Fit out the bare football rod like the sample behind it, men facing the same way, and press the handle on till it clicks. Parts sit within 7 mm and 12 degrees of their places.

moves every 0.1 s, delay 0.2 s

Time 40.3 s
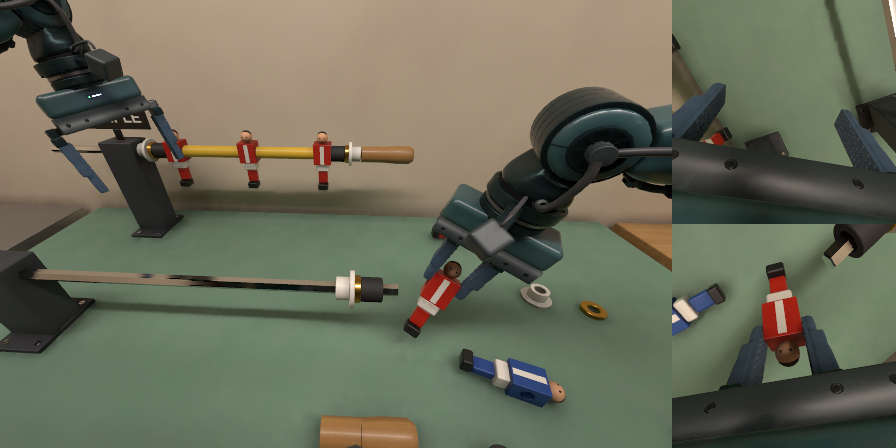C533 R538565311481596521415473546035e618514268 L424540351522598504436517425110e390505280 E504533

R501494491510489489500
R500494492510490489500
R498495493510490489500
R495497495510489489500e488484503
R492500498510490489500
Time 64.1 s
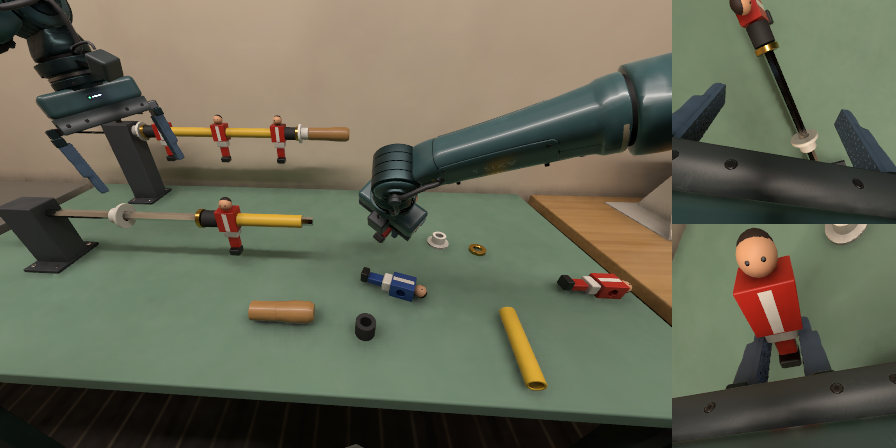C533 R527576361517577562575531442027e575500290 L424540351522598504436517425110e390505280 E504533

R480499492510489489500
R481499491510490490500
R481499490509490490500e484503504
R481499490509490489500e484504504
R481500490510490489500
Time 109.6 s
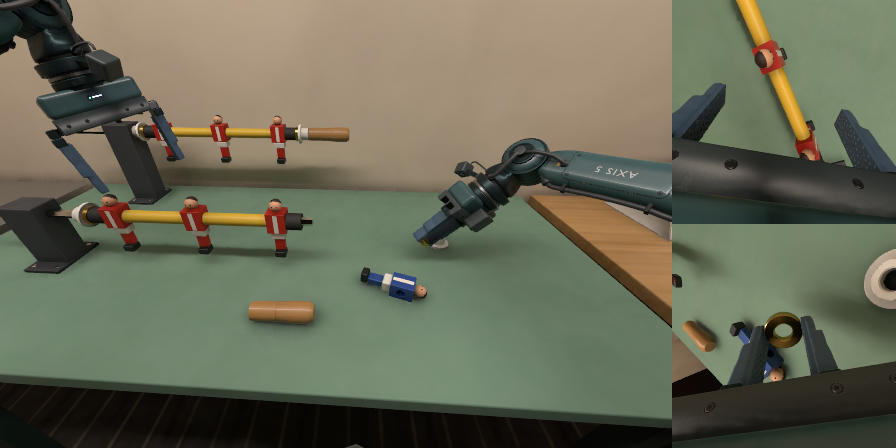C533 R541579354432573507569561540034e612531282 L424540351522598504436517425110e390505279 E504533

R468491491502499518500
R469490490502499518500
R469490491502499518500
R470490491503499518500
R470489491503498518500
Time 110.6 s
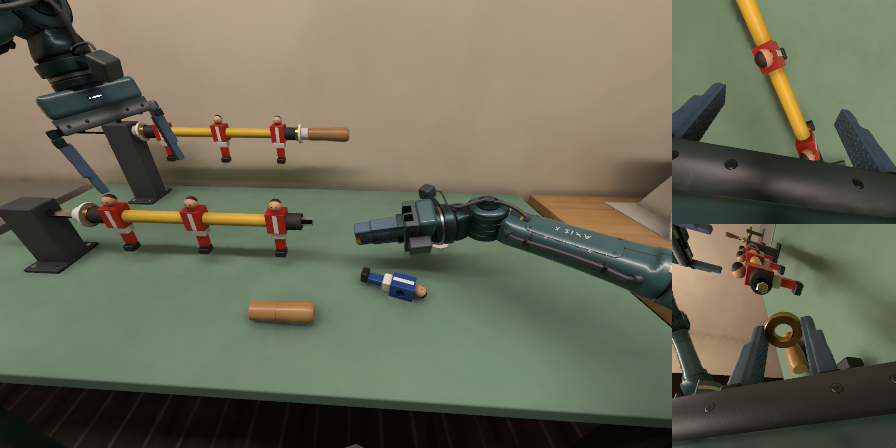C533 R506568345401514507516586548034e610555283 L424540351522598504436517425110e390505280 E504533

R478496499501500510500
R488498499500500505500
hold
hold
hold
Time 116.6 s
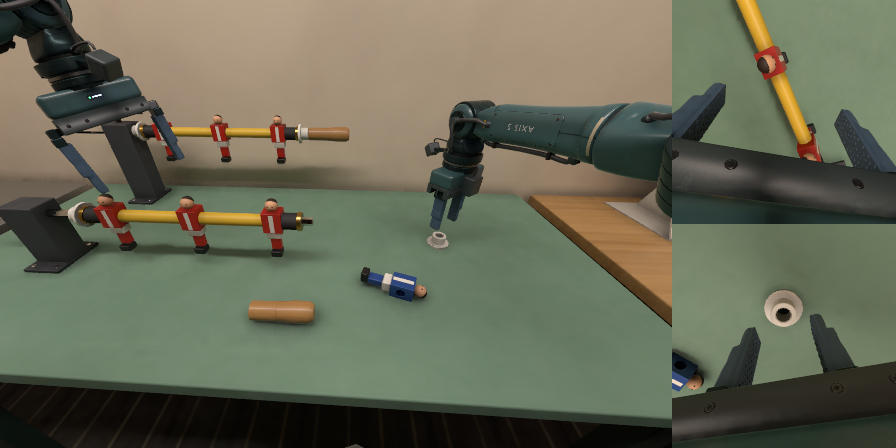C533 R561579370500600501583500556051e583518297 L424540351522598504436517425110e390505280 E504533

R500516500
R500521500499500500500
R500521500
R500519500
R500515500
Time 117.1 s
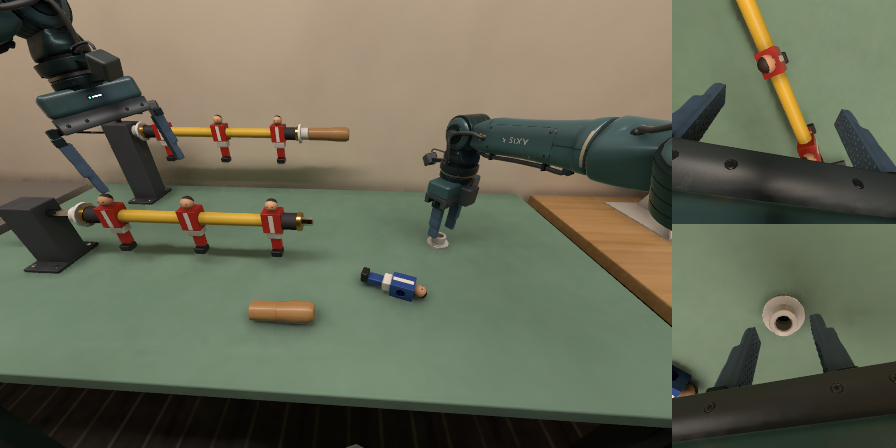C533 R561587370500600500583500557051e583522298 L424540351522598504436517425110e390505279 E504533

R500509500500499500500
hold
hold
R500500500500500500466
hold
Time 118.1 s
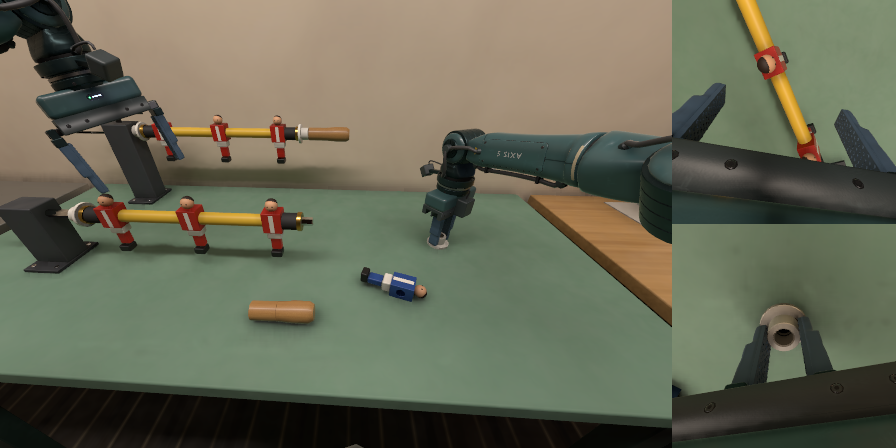C533 R561591370500600500582500557028e583524299 L424540351522598504436517425110e390505280 E504533

hold
R499491500500500502500
R497482499501499505500
R491480497503498510500
R484483494504498515500e520491489
R479488492504497517500
R475492491505497517500
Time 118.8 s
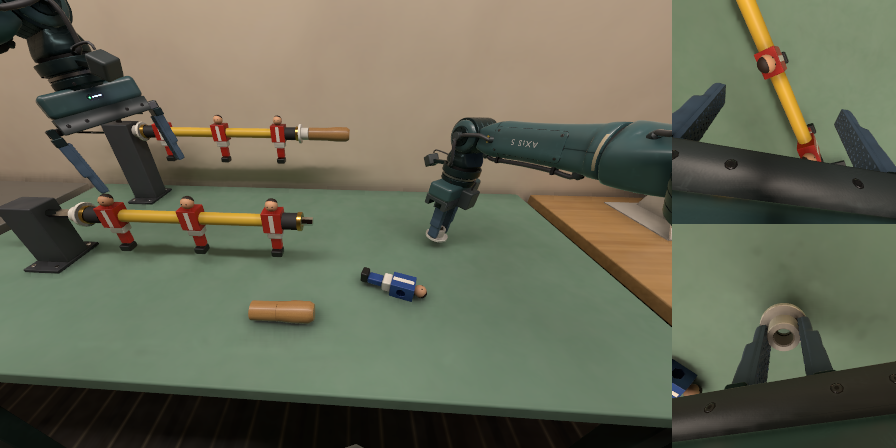C533 R557584369486599503580509559028e589520296 L424540351522598504436517425110e390505280 E504533

R473495490505497517500
R472496489504497518500
R472497488504496518500
R473497488505496518500
R473497488505497518500
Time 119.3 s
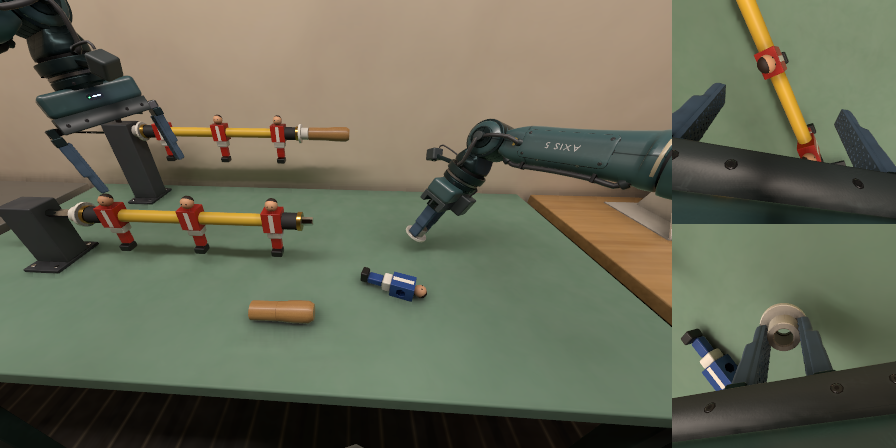C533 R543581363455589510570528565028e600523290 L424540351522598504436517425110e390505280 E504533

R473496488504497518500
R474495488504497517500
R475495488504497517500
R475494488504496518500
R476493488505496518500
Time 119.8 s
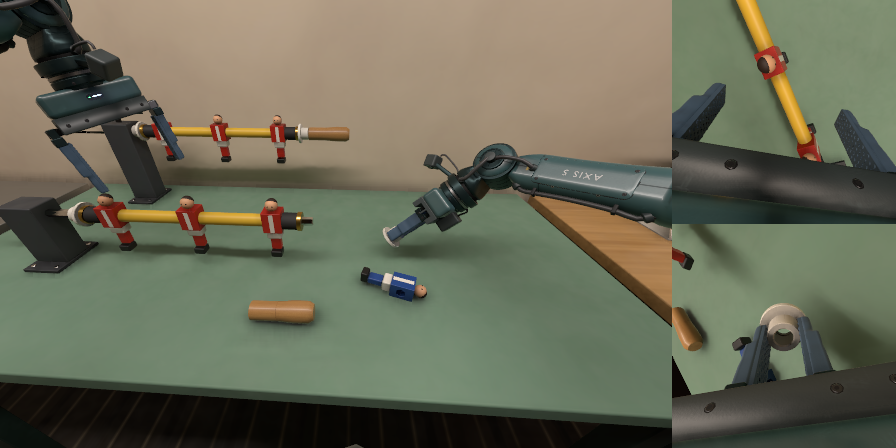C533 R528579357429569513555543572028e608532286 L424540351522598504436517425110e390505280 E504533

R478493488505497518500
R478492487504497517500e506521496
R478492488504496517500e503522497
R478492488505496518500
R479492489505497518500
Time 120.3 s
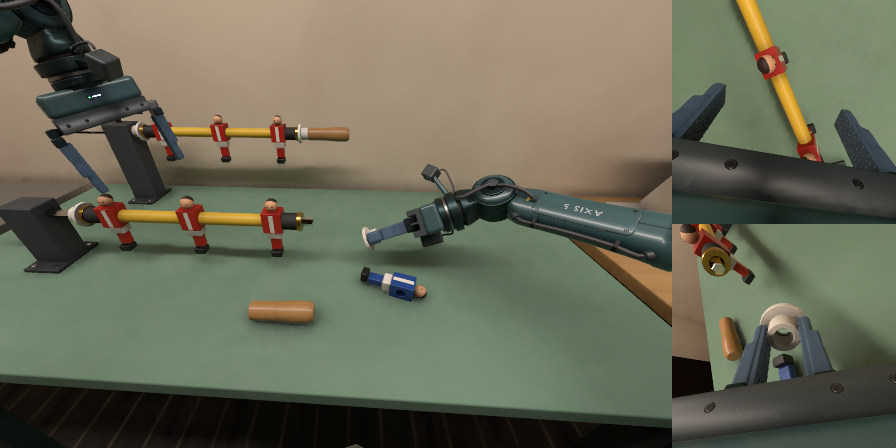C533 R516575350409541513534551579028e612544284 L424540351522598504436517425110e390505280 E504533

R479492490504497517500
R477492490504496517500
R476493493504497516500
R480495496504498513500
R484497498503498509500
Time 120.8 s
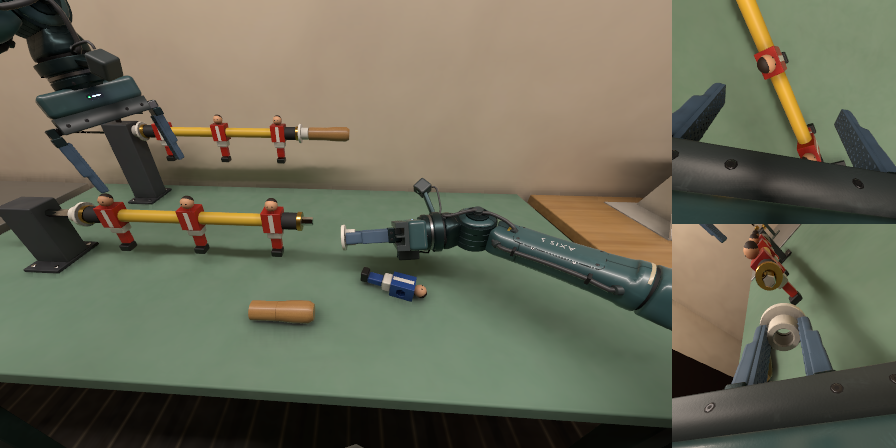C533 R503570345401509509512551585028e608561284 L424540351522598504436517425110e390505280 E504533

R491499499501499505500
R496500500
hold
hold
R496495505
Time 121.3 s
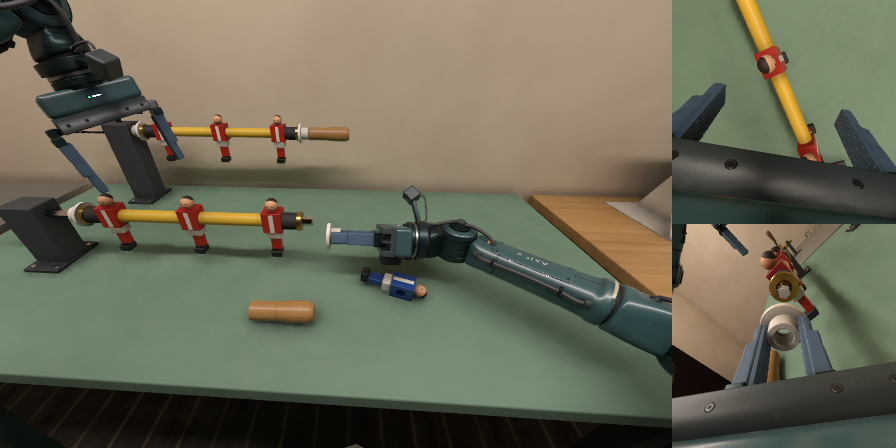C533 R499569345400500508507550586028e605566285 L424540351522598504436517425110e390505280 E504533

R491490510500499500500
R488488511
R489491510
R491494506
R492498502
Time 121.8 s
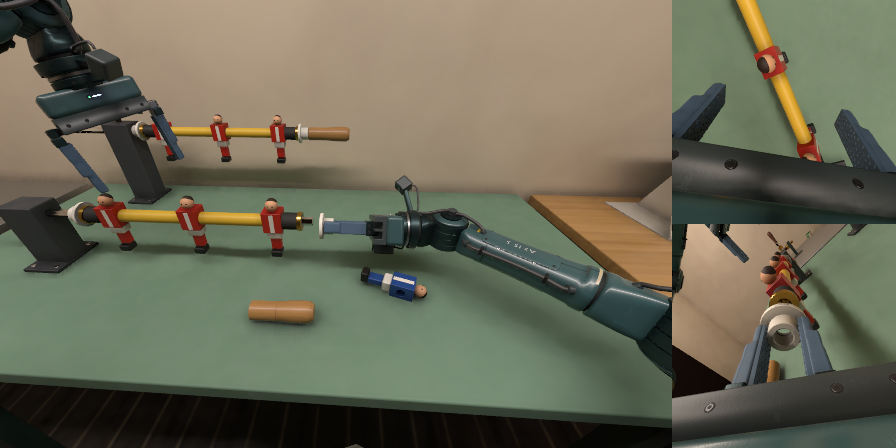C533 R494565349400500507506550586028e600564289 L424540351522598504436517425110e390505280 E504533

R491500501
R490500501
R487500501
R484500501
R478500501
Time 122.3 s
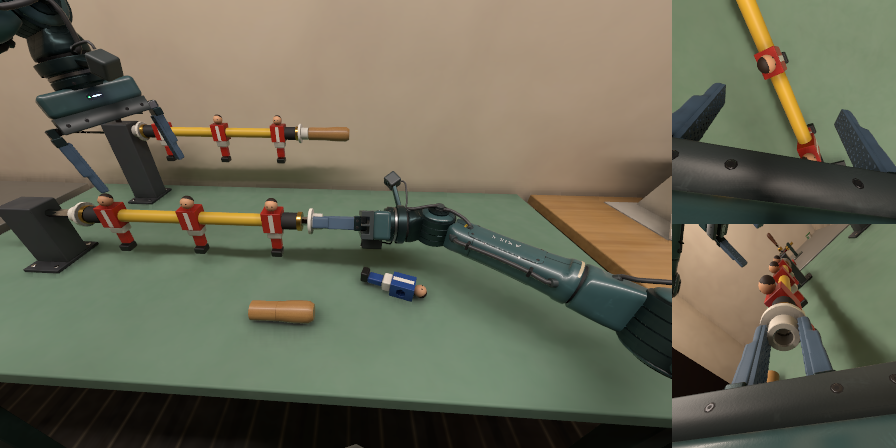C533 R489565350400500507506550586028e596564292 L424540351522598504436517425110e390505280 E504533

R473500502
R472500502
R476500501
R485500501
R493500500500500500520
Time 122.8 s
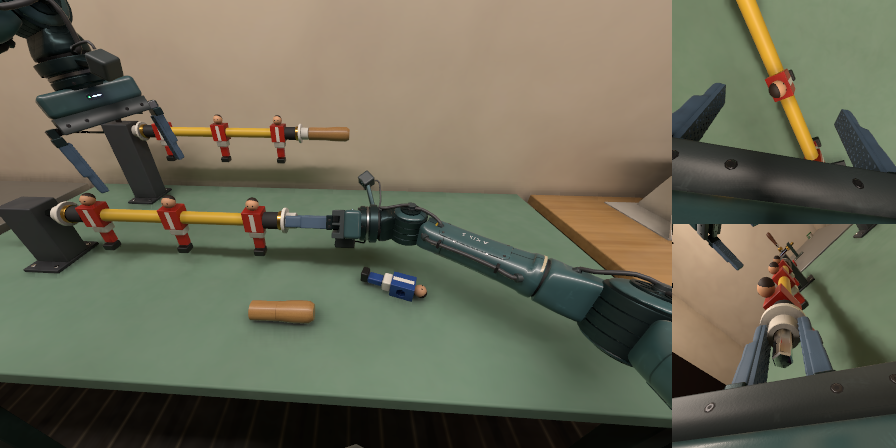C533 R476565351400500507506550586028e587565296 L424540351522598504436517425110e390505280 E504533

hold
hold
hold
hold
hold
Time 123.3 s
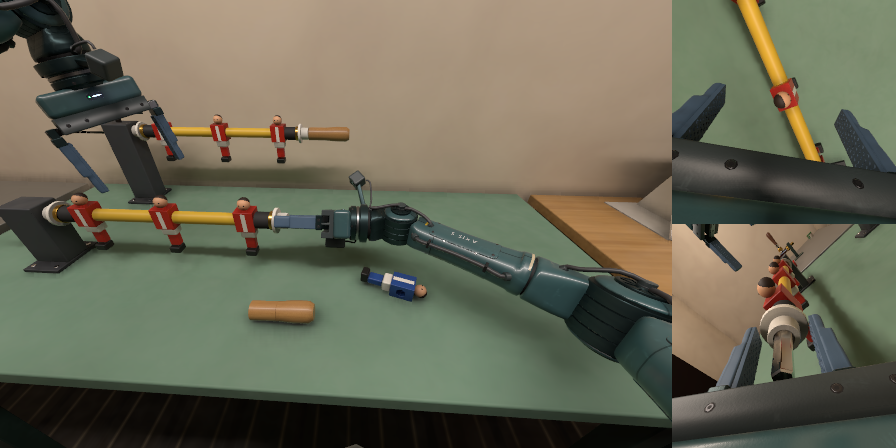C533 R474565351400500507506550586048e586565297 L424540351522598504436517425110e390505280 E504533

hold
R511501499500500499500e509495498
R520504498501499497500e516491496
R520509494503498491500
R514516489504497486505
R508519485505496484500
R503519482505496483500
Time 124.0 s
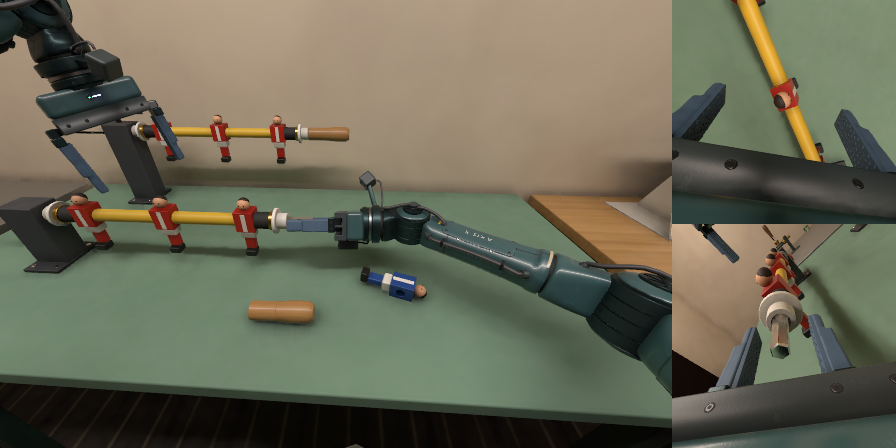C533 R481568349401509505509547588048e593558295 L424540351522598504436517425110e390505279 E504533

R498516480506496483500
R497513480506496483500
R496509479506495483500
R495504478506495483500
R494501478506496483500
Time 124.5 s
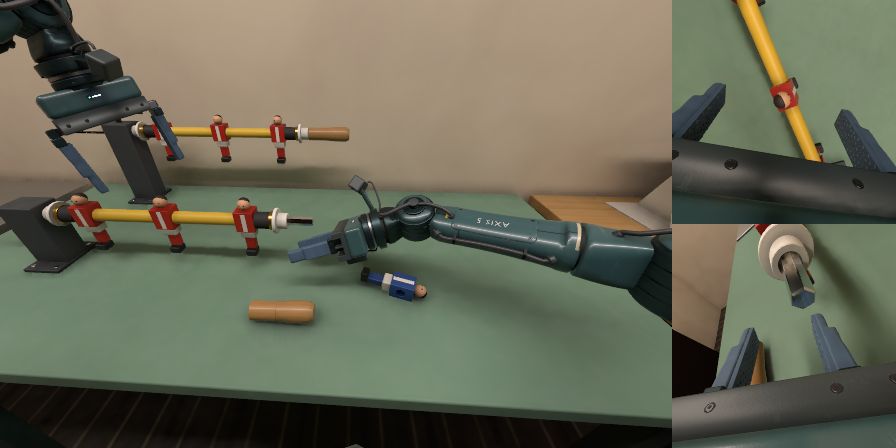C533 R482577339408539500515534593053e594542296 L424540351522598504436517425110e390505280 E504533

R493499478506496483500
R493496479506496483500
R493495480506495483500
R493495482506495483500
R493497484506495484500
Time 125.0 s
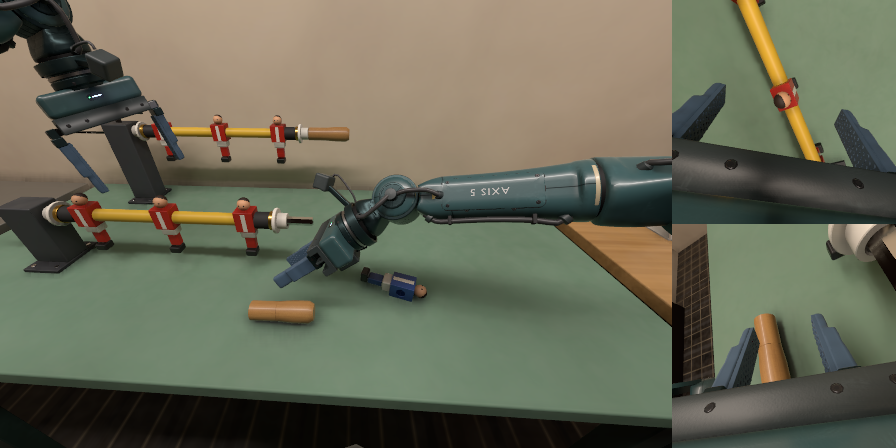C533 R478576327425566500515518597053e584517296 L424540351522598504436517425110e390505280 E504533

R492500487507495484500e467465491
R493503490506495485500e466471491
R495507494505496488500e472482494
R497509498504497491500e480491498
R498507500
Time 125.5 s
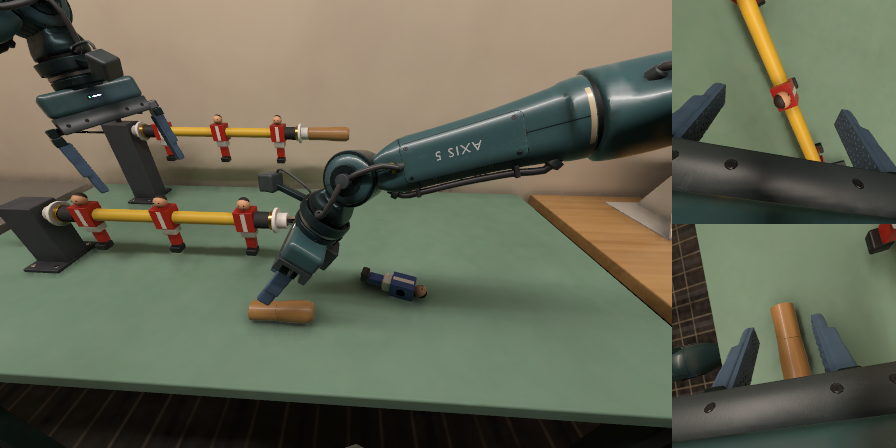C533 R475576320447585502509503600053e568500292 L424540351522598504436517425110e391505280 E504533

R499502500
hold
hold
R498509500
R496518499
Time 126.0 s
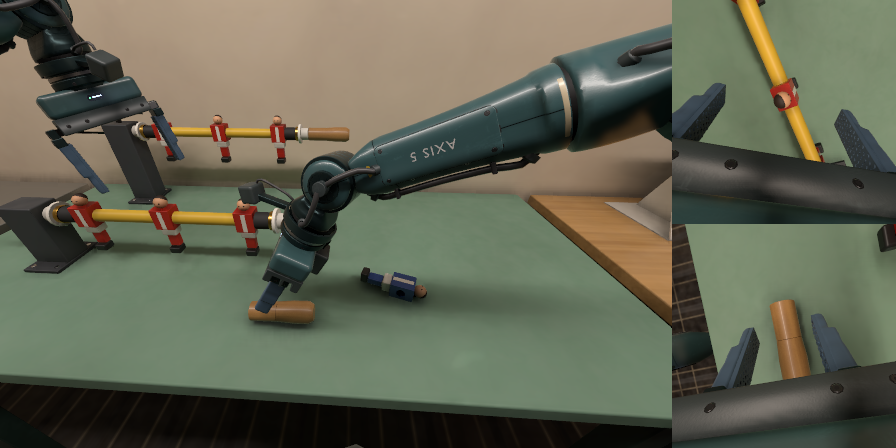C533 R474578320452588503507500600053e565500292 L424540351522598504436517425110e390505280 E504533

R496524499
R496524500
R496522500
R496519500500500499500
R498511500
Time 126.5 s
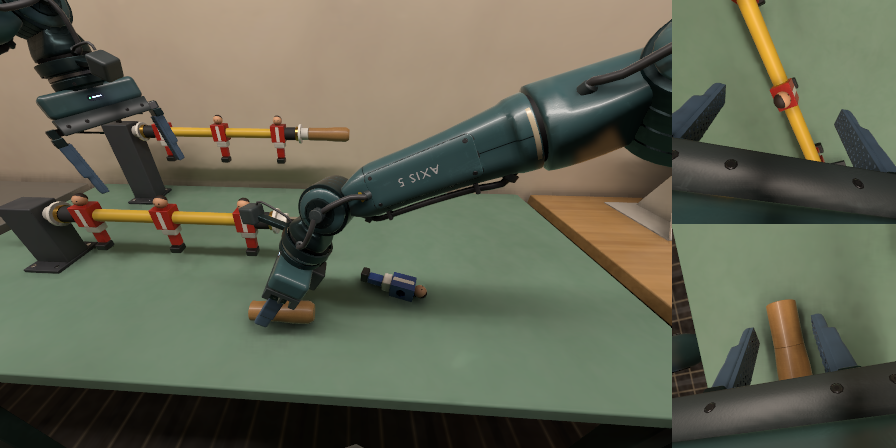C533 R472589320452588503507500600053e561505296 L424540351522598504436517425110e390505280 E504533

hold
R500501500500500500466
hold
R500502500
hold
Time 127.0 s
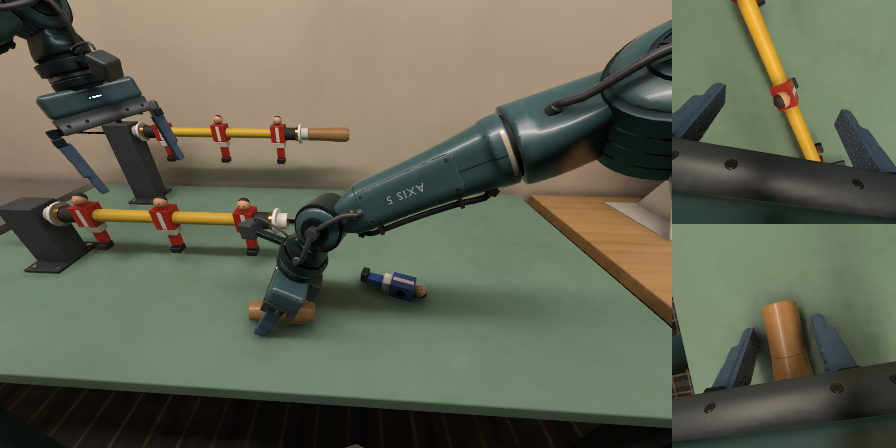C533 R471592320453588503507500600046e559506296 L424540351522598504436517425110e390505280 E504533

hold
hold
hold
hold
R503491501
R507481504501500500500
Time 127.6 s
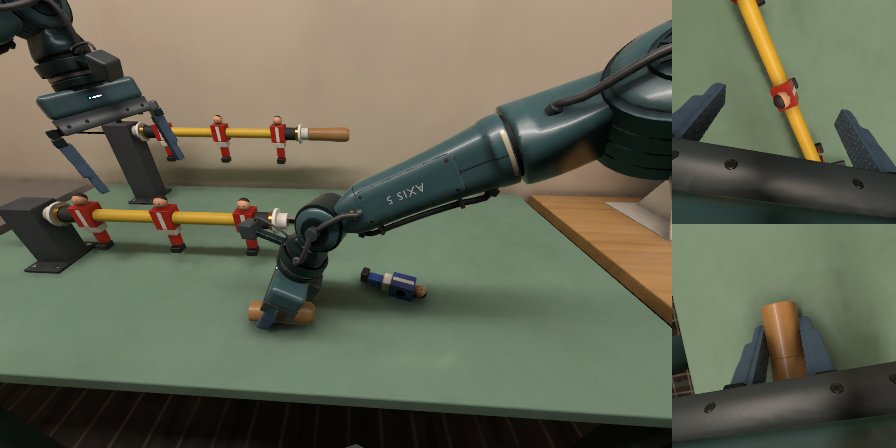C533 R471592320453588503507500600030e559506296 L424540351522598504436517425110e390505280 E504533

R516476514504500500500
R527478524506500500500
R533481530507500500500
R535482531507500500500
R534481531507500500500e526497492
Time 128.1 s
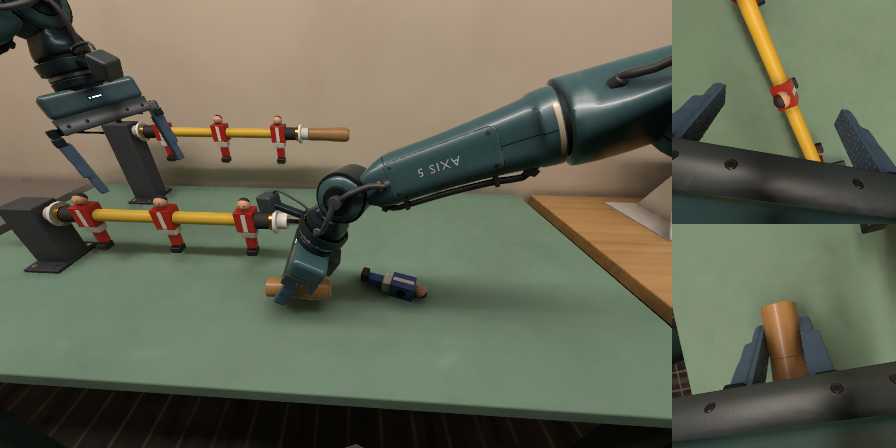C533 R482582328453587510507492599030e571502293 L424540351522598504436517425110e390505279 E504533

R532479531507500500500e524498491
R529477530507500500500
R525477529507500501500
R514483524507500501500
R503491518506500500500
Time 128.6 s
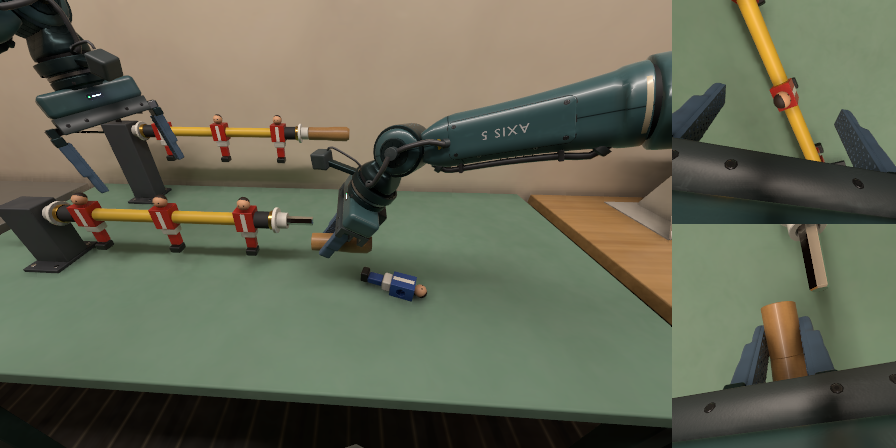C533 R499570345452585521507479598030e584502289 L424540351522598504436517425110e390505280 E504533

R498496510
R499499503
hold
R500500500
R499500500
R495499501
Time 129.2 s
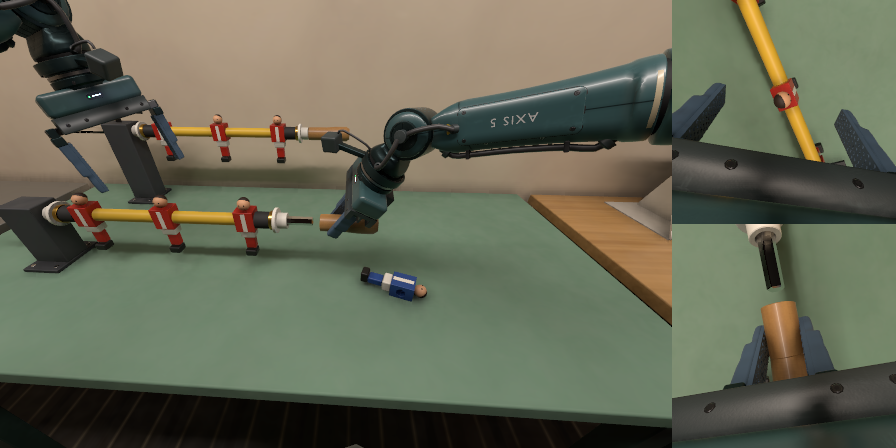C533 R500568350452584526507474596030e583503289 L424540351522598504436517425110e390505280 E504533

R492498501
R491499501
R490500500
R486500501
R482499501
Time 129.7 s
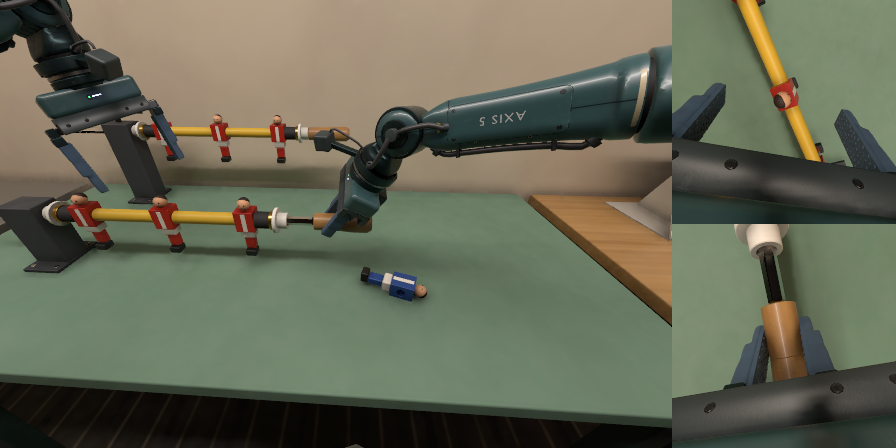C533 R496567350452584526507475596030e580503291 L424540351522598504436517425110e390505280 E504533

R479500501
R479500501
R487500501
hold
hold
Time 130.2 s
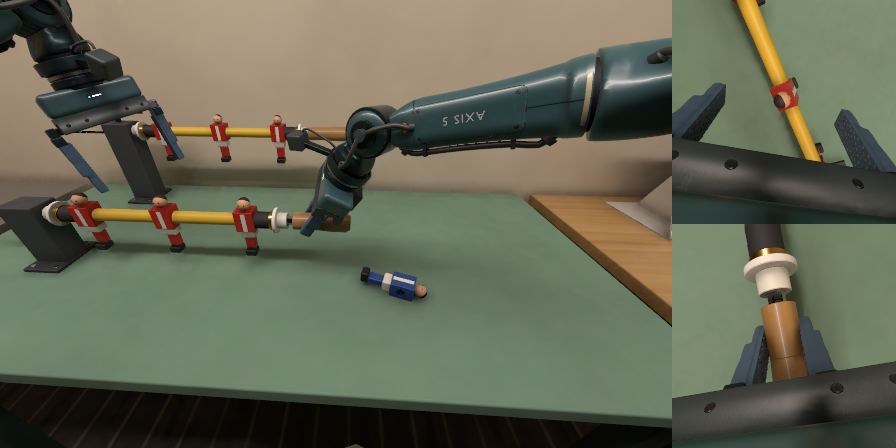C533 R486567351452584526507474596030e572503293 L424540351522598504436517425110e391505280 E504533

hold
hold
R496500500
R493500500
R491500500500500499500
R490499500
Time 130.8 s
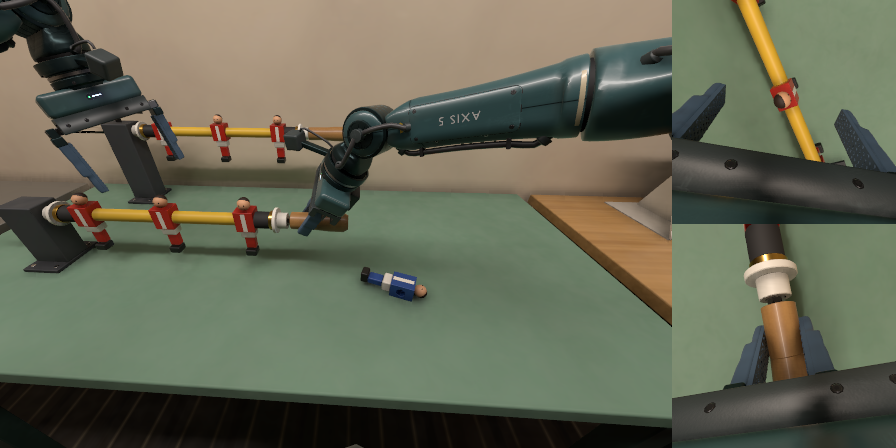C533 R485567351452584526507474596030e571503293 L424540351522598504436517425110e390505280 E504533

R487499501
R485500501
R484499501
hold
hold
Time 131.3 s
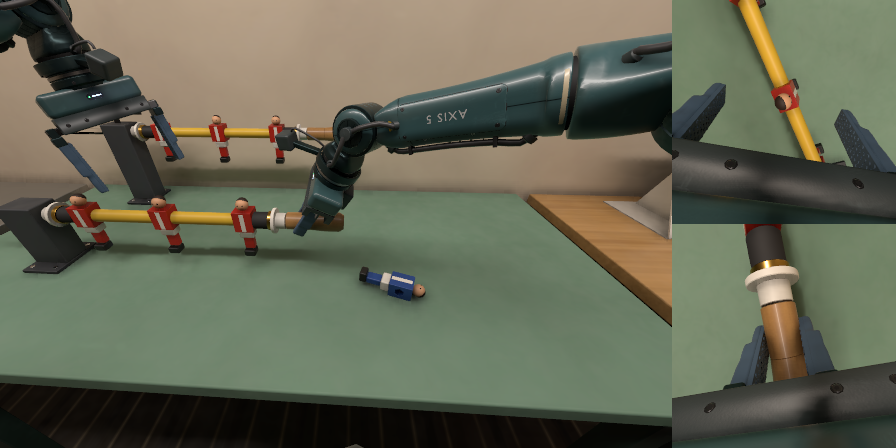C533 R484567351455585525507475597030e568503294 L424539351521598504436517425110e390505280 E504533

hold
R489499500
R494499500e502499499
R498499500e504499499
R501499499
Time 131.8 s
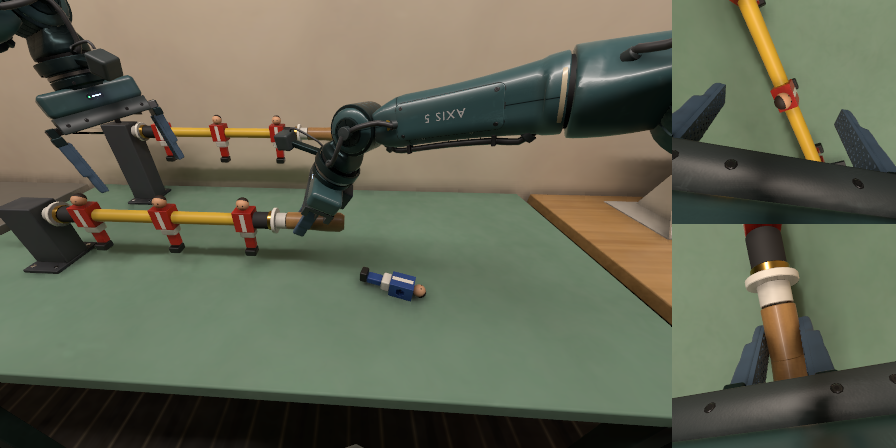C533 R484567351455585525507475597030e568502293 L424539351522598504436517425110e390505280 E504533

R502499499
hold
hold
R502499499500499501516
hold
hold
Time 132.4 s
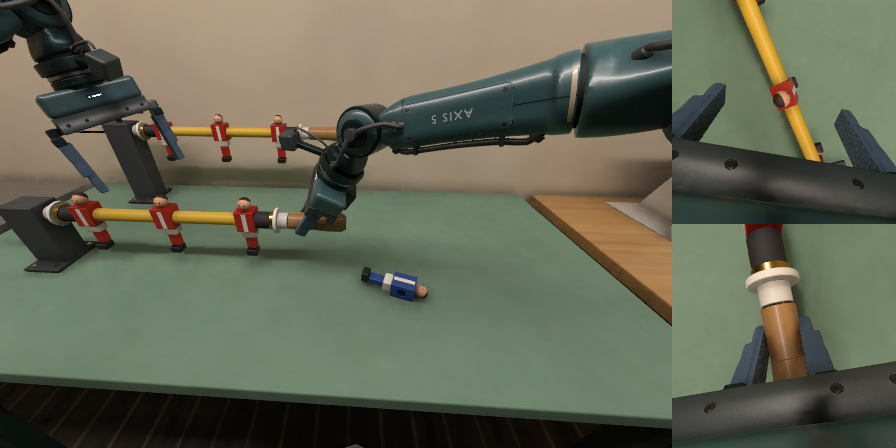C533 R485567351453585526506474596033e570502293 L424540351522598504436517425110e391505279 E504533

hold
R502496499
R507487497
R511474495500500500524
R512462493
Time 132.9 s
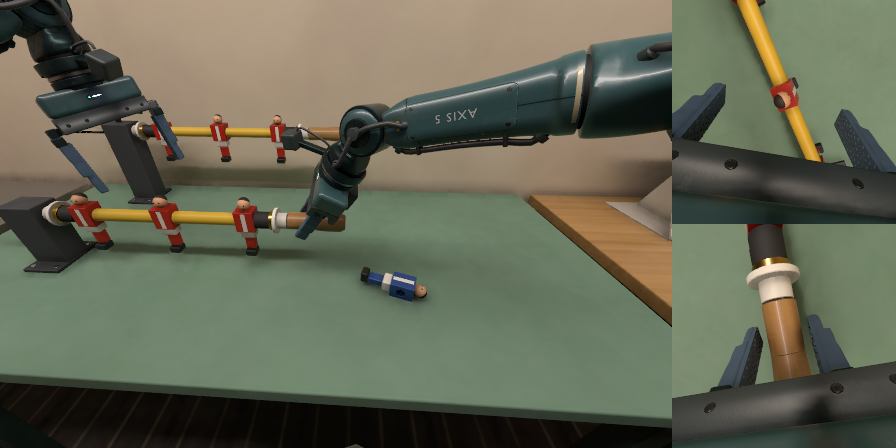C533 R487565350452584525506474596046e572501292 L424540351522598504436517425110e390505279 E504533

R511457493
R511456494
R510461495e505486487
R507471496
R504483498
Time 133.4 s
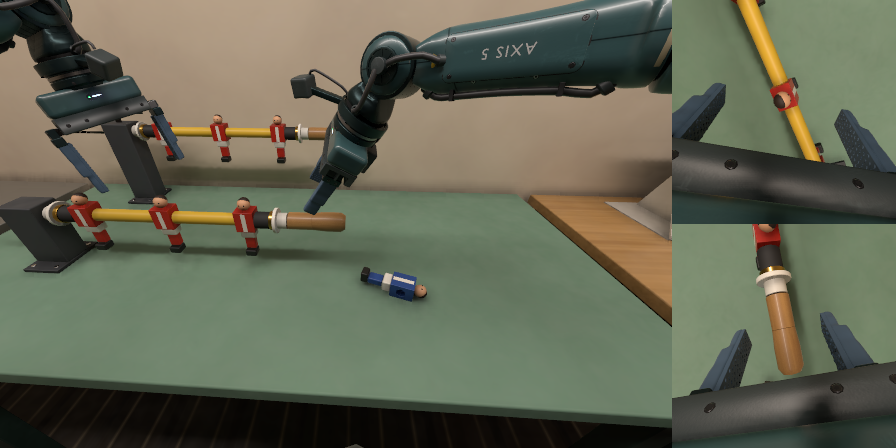C533 R492545347452584525506474596070e578494285 L424540351522598504436517425110e390505280 E504533

R501493500
R500498500
hold
hold
hold
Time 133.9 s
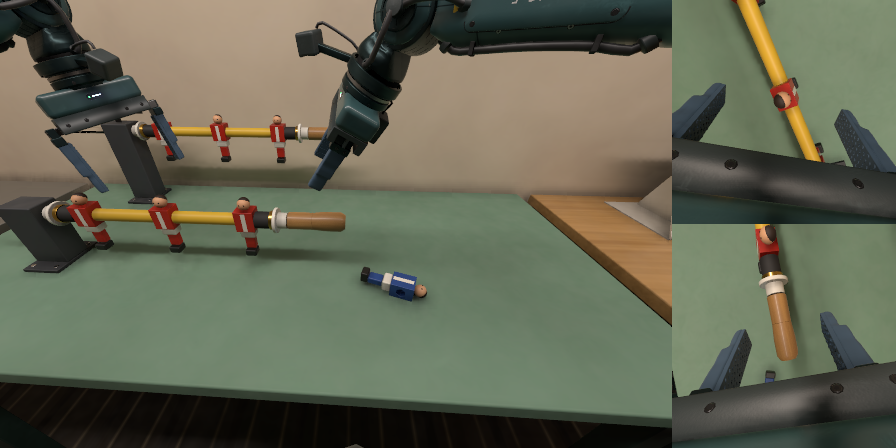C533 R494538346452584525506475597070e578493284 L424540351522598504436517425110e390505280 E504533

hold
hold
hold
hold
hold
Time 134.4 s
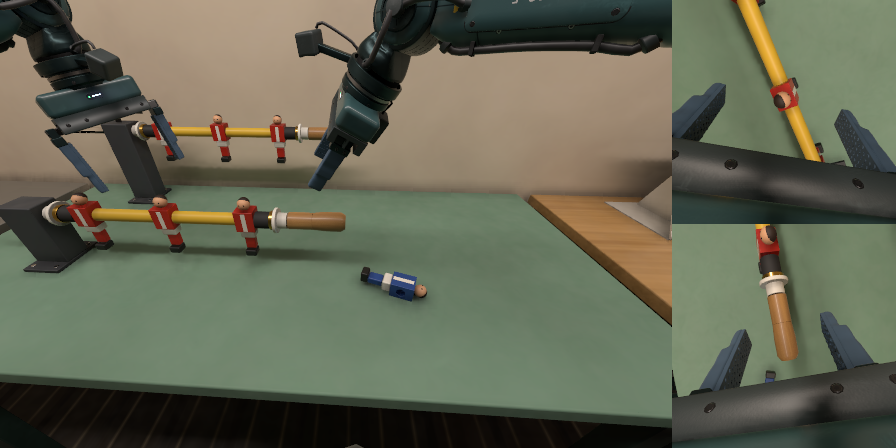C533 R494538346452584525506475597070e578493284 L424540351522598504436517425110e390505280 E504533

hold
hold
hold
hold
hold
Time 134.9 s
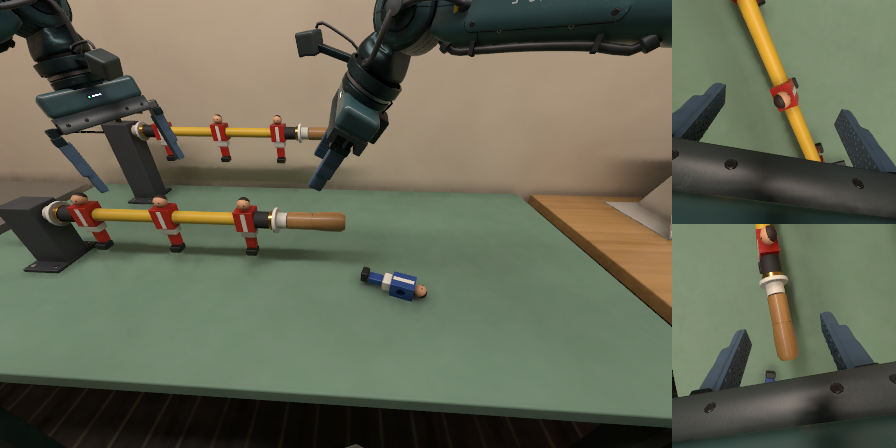C533 R494538346452584525506475597070e578493284 L424540351522598504436517425110e390505280 E504533

done
